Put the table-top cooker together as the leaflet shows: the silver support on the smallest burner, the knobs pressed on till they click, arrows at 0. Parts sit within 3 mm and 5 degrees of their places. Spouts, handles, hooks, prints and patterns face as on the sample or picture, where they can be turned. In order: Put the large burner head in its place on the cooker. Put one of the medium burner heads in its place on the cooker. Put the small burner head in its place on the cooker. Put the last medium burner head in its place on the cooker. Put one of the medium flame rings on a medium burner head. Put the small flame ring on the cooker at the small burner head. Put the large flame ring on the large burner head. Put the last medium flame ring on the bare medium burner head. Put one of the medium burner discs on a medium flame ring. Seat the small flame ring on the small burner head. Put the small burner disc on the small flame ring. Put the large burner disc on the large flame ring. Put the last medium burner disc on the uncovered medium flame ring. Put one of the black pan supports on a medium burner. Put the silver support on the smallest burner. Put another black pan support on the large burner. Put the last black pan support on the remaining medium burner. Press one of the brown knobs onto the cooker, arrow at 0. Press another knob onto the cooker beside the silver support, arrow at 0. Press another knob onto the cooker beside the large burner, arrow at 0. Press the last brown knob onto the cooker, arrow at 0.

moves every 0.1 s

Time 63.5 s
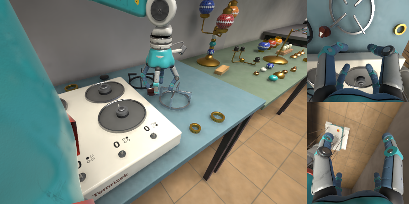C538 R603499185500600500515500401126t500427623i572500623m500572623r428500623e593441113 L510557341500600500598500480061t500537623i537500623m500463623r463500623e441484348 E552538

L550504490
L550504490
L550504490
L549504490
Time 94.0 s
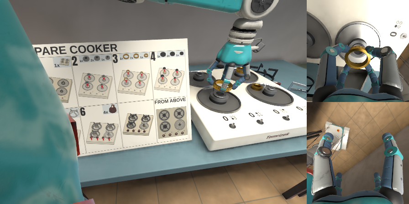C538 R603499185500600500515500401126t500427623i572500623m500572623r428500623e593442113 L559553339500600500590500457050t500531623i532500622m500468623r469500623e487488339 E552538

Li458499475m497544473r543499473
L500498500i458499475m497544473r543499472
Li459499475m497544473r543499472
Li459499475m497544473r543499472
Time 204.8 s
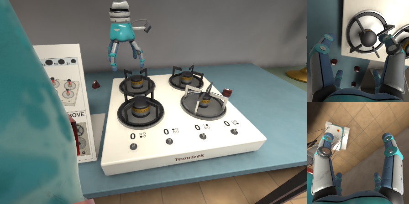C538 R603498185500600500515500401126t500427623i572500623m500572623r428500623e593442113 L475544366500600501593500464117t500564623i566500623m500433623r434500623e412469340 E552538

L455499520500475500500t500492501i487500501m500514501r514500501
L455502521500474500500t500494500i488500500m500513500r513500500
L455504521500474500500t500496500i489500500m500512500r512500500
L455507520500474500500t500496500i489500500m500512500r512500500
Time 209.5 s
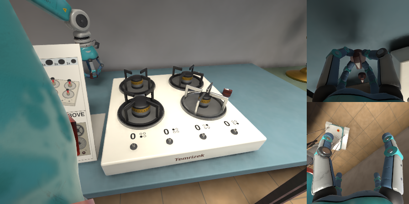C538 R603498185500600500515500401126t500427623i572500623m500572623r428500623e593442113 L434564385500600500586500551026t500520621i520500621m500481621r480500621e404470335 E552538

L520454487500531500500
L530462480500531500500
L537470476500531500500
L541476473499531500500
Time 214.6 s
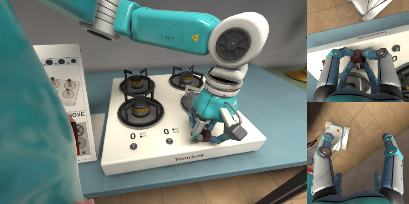C538 R603498185500600500515500401126t500427623i572500623m500572623r428500623e593442113 L534564298500600500425500434026t500520621i520500621m500481621r480500621e473506337 E552538

L499496500500500500500
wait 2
Lt500478487i468500478m500532478r532500478
Lt500492497i487500495m500513495r513500495
Lt500501500i501500500m500499500r499500500
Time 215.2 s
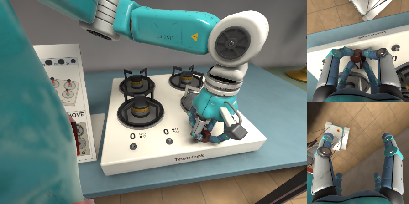C538 R603498185500600500515500401126t500427623i572500623m500572623r428500623e593442113 L534563298500600500425500434028t500521621i521500622m500480622r479500622e473506337 E552538

Lt500502500i501500500m500498500r498500500
Lt500503499i502500499m500498499r498500499
hold
Lm500499500
Lt500499500r499500500
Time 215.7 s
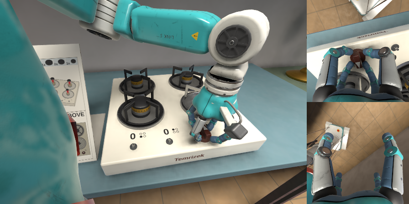C538 R603498185500600500515500401126t500427623i572500623m500572623r428500623e593442113 L534563298500600500425500434034t500524620i524500621m500477621r477500621e473506337 E552538

L500496499t500502501i504500501m500495501r495500501
L500484499t500504502i506500501m500494501r494500501e501497501
L499471501500499500500t500505502m500494501r494500501
L499465506500495500500t500505501i504500501m500495501r496500501
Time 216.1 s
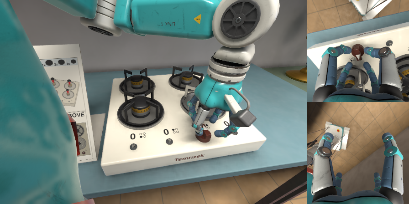C538 R603498185500600500515500401126t500427623i572500623m500572623r428500623e593442113 L534555299500600500426500433043t500528622i528500622m500472622r471500622e473504338 E552538

L500465511500491500500t500503501i503500501
L499472521500487500500
L499482530500484500500r499500500
L499489535500484500500t500501500
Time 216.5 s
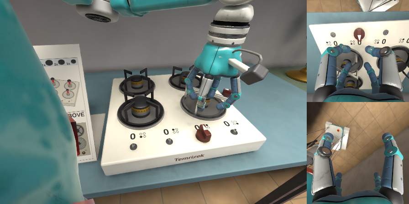C538 R603498185500600500515500401126t500427623i572500623m500572623r428500623e593442113 L533545309501600500441501419048t500530623i531500623m500470623r470500623e470497342 E552538

L499492536500484500500
L499494537500483501500
L499495537500483501500
L499496536500484500500
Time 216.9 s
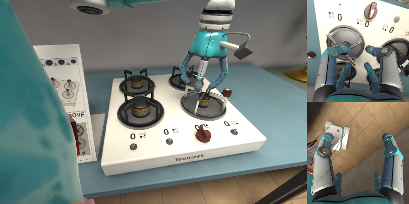C538 R603498185500600500515500401126t500427623i572500623m500572623r428500623e593442113 L533542325500600500464500407048t500531623i531500623m500469623r469500623e464493345 E552538

L498496536501484500500
L498496534501485500500
L499496530500487499500
L500497518500492499500
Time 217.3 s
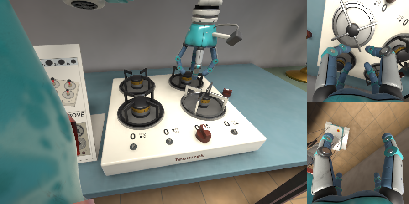C538 R603498185500600500515500401126t500427623i572500623m500572623r428500623e593442113 L533541339500600500484500401048t500531623i531500623m500469623r469500623e461491346 E552538

hold
hold
hold
hold
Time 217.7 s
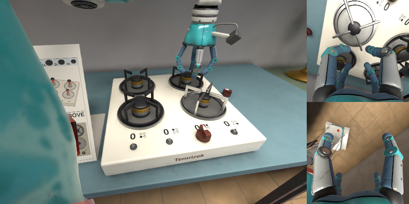C538 R603498185500600500515500401126t500427623i572500623m500572623r428500623e593442113 L533541340500600500485500401048t500531623i531500623m500469623r469500623e461491346 E552538

L499499500 B500500499
B504500490
B511500474
R501499499 L502500500 B518499456
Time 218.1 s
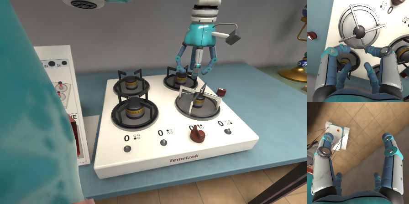C538 R603498185500600500515500401126t500427623i572500623m500572623r428500623e594442113 L533541340501600500485500401048t500531623i531500623m500469623r469500623e461491347 E552538

L503500500 B522498443
R501500499 L502499499 B525498438
Le502504499 B525496443
B522494455
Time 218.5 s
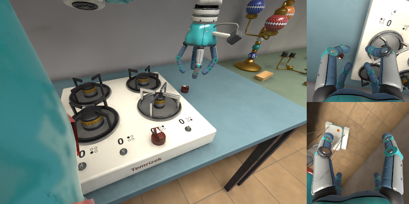C538 R603498185500600500515500401126t500427623i572500623m500572623r428500623e595442114 L533541340500600500485500401048t500531623i531500623m500469623r469500623e457491344 E552538

B517492472
B510491493
R498498501 L497498500
hold
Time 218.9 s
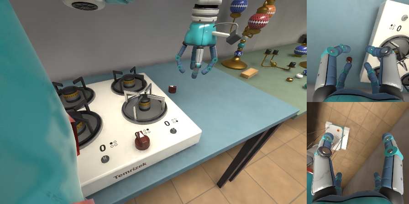C538 R603498185500600500515500401126t500427623i572500623m500572623r428500623e592442112 L533541340500600500485500401048t500531623i531500623m500469623r469500623e461491346 E552538

hold
hold
hold
hold
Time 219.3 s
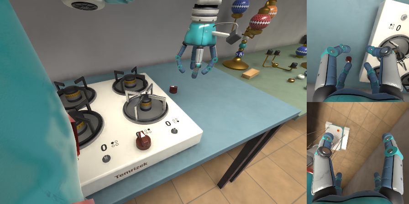C538 R603498185500600500515500401126t500427623i572500623m500572623r428500623e593442113 L533541340500600500485500401048t500531623i531500623m500469623r469500623e460491346 E552538

hold
hold
hold
hold
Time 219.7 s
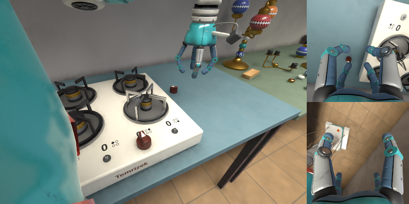C538 R603498185500600500515500401126t500427623i572500623m500572623r428500623e593442113 L533541340500600500485500401048t500531623i531500623m500469623r469500623e461491346 E552538

L497504512500494500500i501500500m500499500r499500500 B500500500
L494510523500488500500
L493514530500486501500
L492514531500485500500
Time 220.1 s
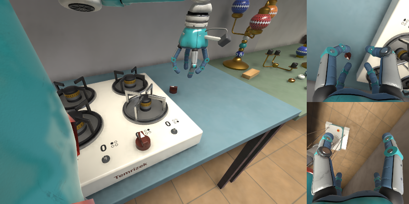C538 R603498185500600500515500401126t500427623i572500623m500572623r428500623e593442113 L531546350500600500502500400049t500531623i531500623m500469623r468500623e459492346 E552538

L492514530500484500500
L493515531500484500500
L494517531500484500500
L494518529501484500500
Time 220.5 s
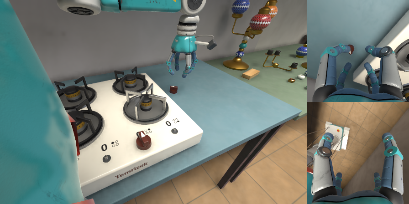C538 R603498185500600500515500401126t500427623i572500623m500572623r428500623e593442113 L528553364500600499527499404049t500531623i531500623m500469623r468500623e458494346 E552538

L493520526501484500500
L494523523501485500500
L496526517500485500500
L497525510500487500500
